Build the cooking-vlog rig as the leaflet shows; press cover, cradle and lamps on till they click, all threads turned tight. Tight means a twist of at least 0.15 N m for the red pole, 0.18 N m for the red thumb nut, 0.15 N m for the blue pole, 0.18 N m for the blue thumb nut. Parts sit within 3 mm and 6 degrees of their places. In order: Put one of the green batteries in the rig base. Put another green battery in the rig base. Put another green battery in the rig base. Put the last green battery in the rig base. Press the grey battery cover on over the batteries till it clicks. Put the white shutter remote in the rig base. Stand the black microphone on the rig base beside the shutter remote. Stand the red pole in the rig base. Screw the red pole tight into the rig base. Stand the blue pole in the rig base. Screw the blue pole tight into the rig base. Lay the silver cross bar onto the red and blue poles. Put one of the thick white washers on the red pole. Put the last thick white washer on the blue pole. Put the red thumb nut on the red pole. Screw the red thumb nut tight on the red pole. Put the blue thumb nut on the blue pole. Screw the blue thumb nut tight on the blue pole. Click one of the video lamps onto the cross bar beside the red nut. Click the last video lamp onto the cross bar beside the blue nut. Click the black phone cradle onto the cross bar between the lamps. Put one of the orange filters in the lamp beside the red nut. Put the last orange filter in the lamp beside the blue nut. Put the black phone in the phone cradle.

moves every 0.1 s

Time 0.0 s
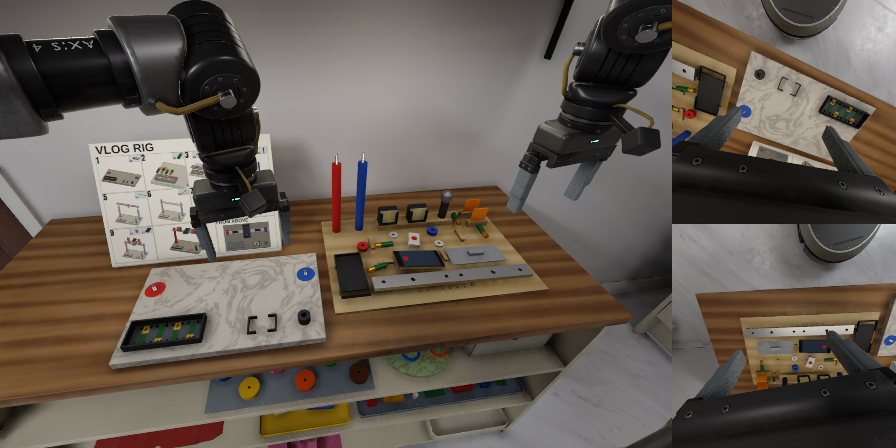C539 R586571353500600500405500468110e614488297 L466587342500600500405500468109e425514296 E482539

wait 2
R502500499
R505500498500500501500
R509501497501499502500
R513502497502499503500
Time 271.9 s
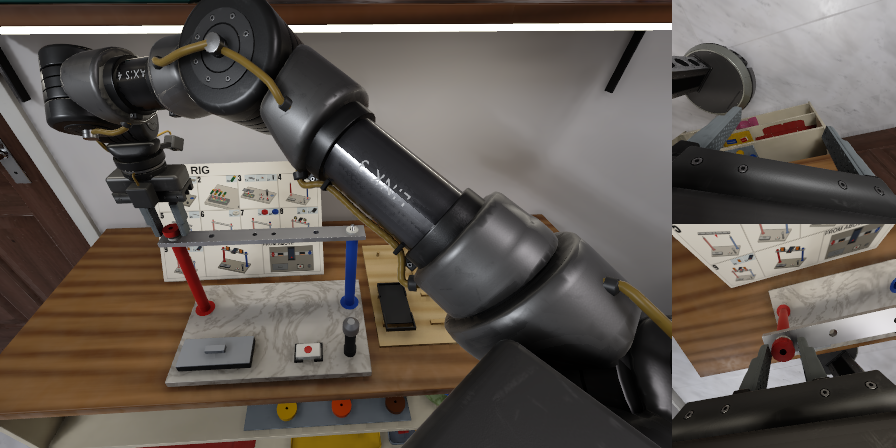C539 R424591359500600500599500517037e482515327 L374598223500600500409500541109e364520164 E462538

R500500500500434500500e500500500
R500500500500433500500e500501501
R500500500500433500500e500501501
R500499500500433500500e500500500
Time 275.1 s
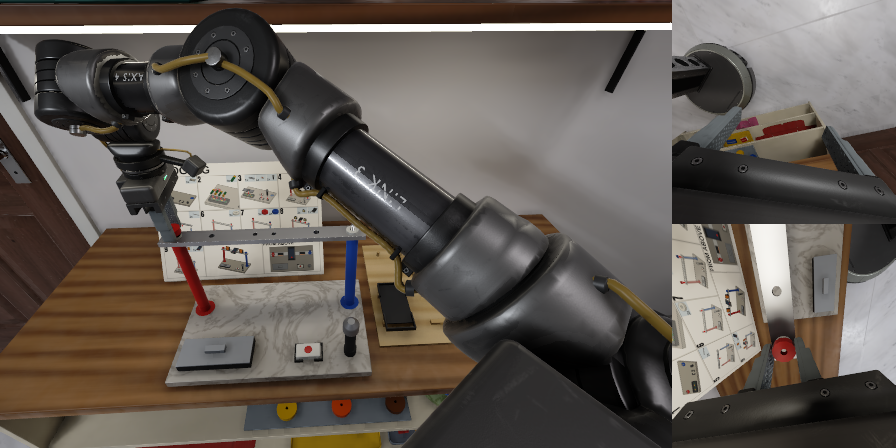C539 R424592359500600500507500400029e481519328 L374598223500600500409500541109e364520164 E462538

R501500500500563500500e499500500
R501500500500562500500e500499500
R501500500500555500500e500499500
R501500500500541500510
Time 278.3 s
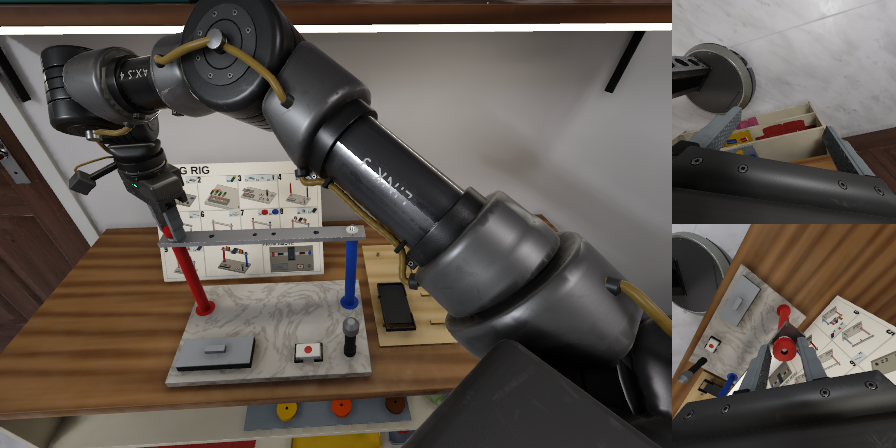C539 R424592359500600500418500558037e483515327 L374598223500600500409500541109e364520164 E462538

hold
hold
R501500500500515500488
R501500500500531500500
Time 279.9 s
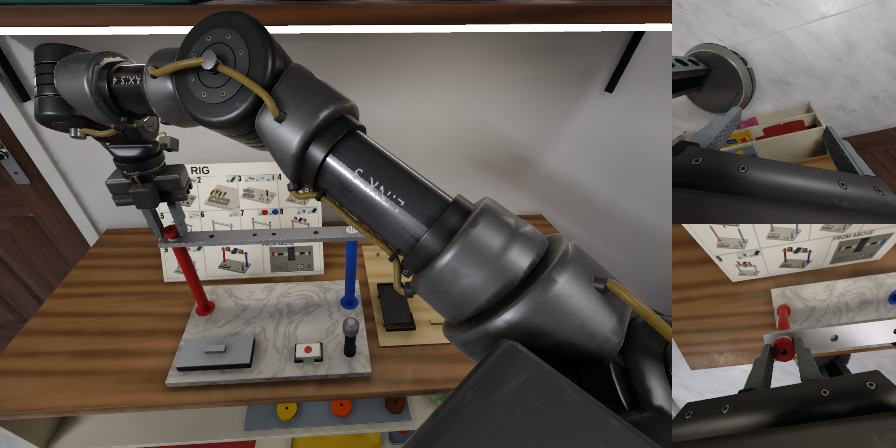C539 R424592359500600500600500506029e480520327 L374598223500600500409500541109e364520164 E462538

R501500501500567500500e501500501
R501500501500567500500e501500501
R501500501500567500500e501500501
R501500500500566500500e500500501
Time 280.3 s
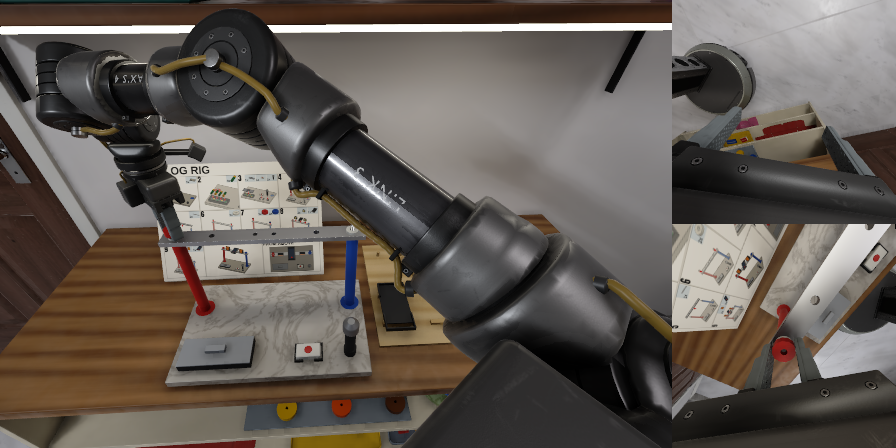C539 R424592359500600499568500427029e481519328 L374598223500600500409500541109e364520164 E462538

R501500500500566500500e500499501
R501500500500566500500e500500501
R501500500500567500500e500500501
R501500500500565500500e500501501
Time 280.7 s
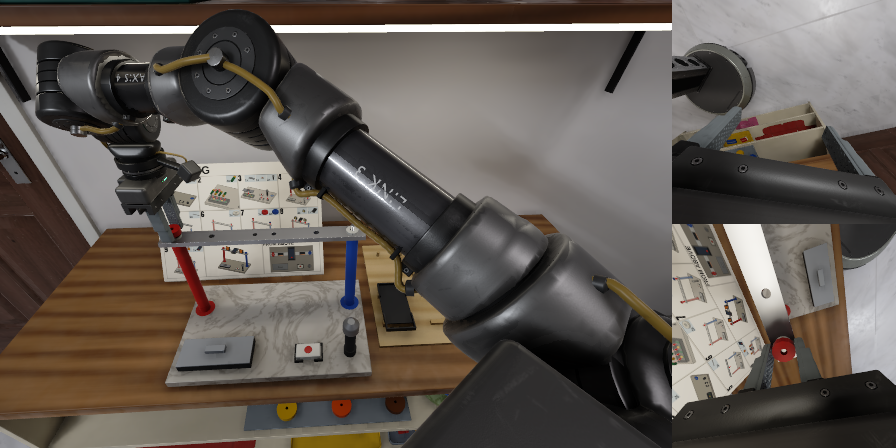C539 R424592359500600500499500400029e481520328 L374598223500600500409500541109e364520164 E462538

R501500500500557500500e499500500
R501500500500544500510e500499500
R501500500500513499508
R501500500500483499500
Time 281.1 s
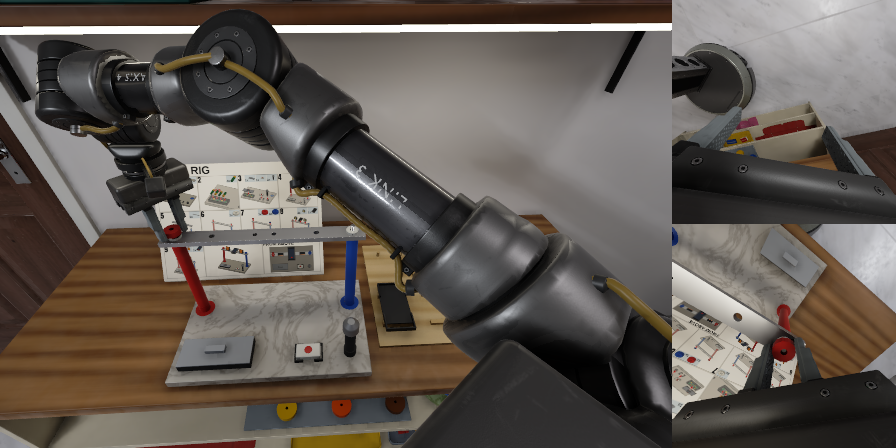C539 R424592359500600500437500423032e481519328 L374598223500600500409500541109e364520164 E462538

R501500500500456499500
R500499500500444500500
R501499500500438500500e504493500
R501500500500437500500e502498501
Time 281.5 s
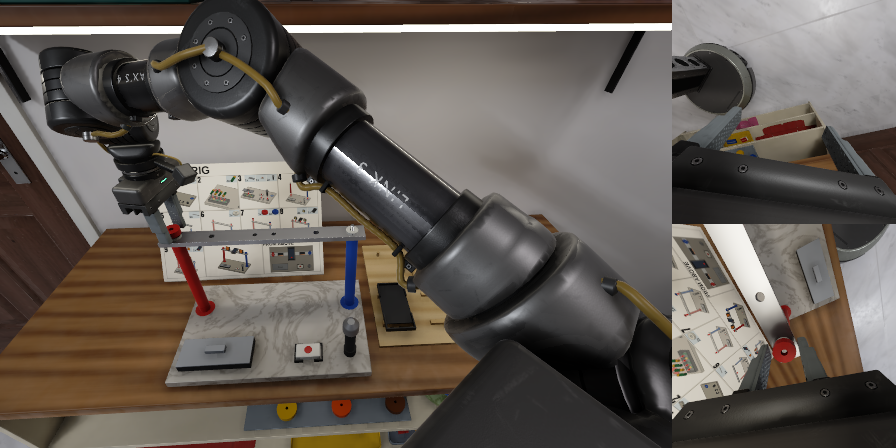C539 R424592359500600500497500400037e482516327 L374598223500600500409500541109e364520164 E462538

R500500500500437500500e500502501
R499500500500437500500e500501500
R499500500500437500500e501500500
R500500500500436500500e501499500
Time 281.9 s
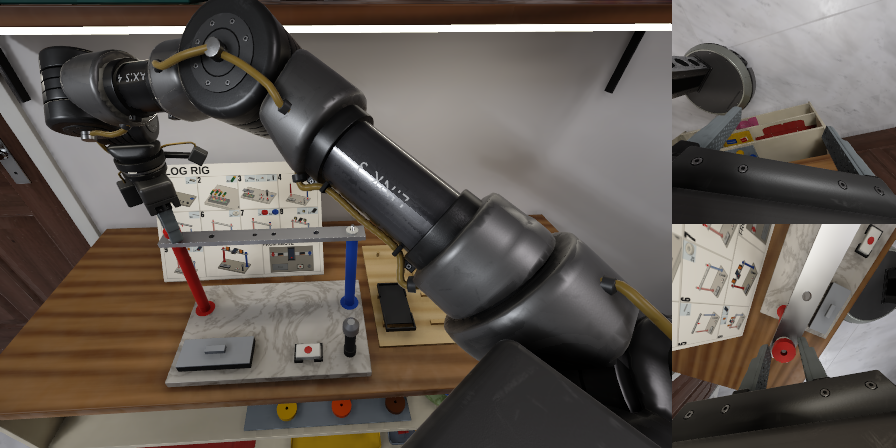C539 R424592359500600500572500430037e482517327 L374598223500600500409500541109e364520164 E462538

R501499500500436500500e501500501
R501499500500437500500e501500501
R500500500500437500500e501499500
R500500500500436500500e501499500
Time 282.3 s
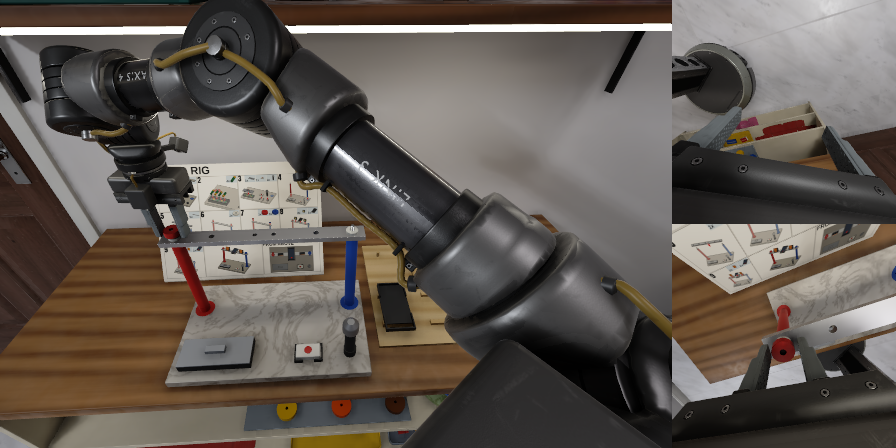C539 R424592359500600500600500496037e482516327 L374598223500600500409500541109e364520164 E462538

R500500500500436500500e501500501
R500500500500437500500e501501501
R500500500500437500500e500500500
R500500500500437500500e501499500
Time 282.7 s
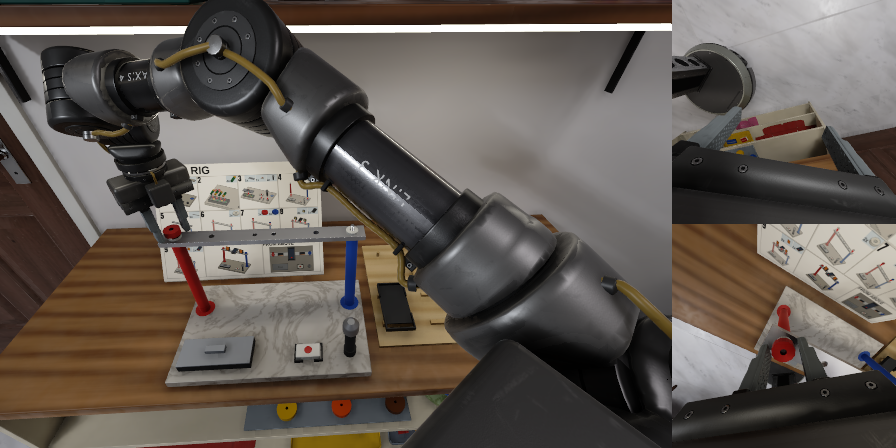C539 R424592359500600500570500571037e482516328 L374598223500600500409500541109e364520164 E462538

R500499500500437500500e501499500
R501500500500437500500e501499500
R500500500500437500500e501499500
R500500500500437500500e500499500
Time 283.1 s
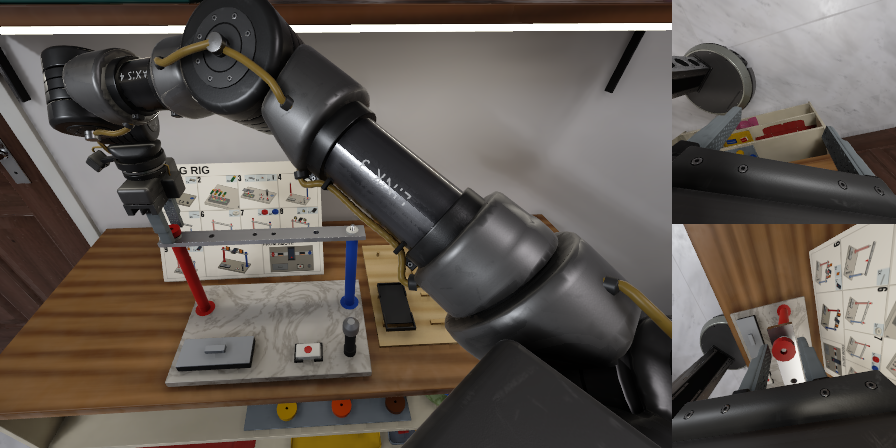C539 R424592359500600500484500599037e483516327 L374598223500600500409500541109e364520164 E462538

R500500500500437500500e499501500
R500500500500438500500
R500500500500445500500
R501499500500459500488
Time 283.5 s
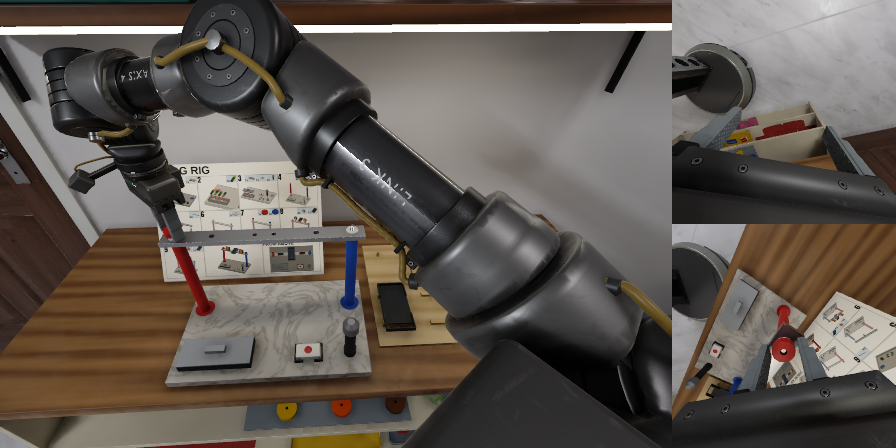C539 R424592359500600500418500558037e483514327 L374598223500600500409500541109e364520164 E462538

R501500499500487500500
R501499500500518500500e497507502
R500500500499544500500
R500500500499557500500
